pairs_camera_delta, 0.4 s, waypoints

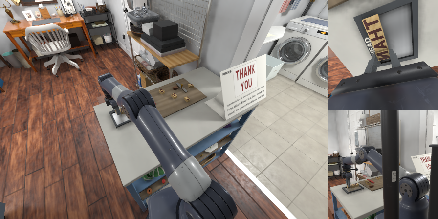R -293 6 877, 0 68 74, 53 63 -57, 35. Base. Head -12 47. Camera 687, 0 -68 -73

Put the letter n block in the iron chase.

position x=+1 y=+2 z=+5 grip=-35 | head pan=+0.1 tilt=+0.0
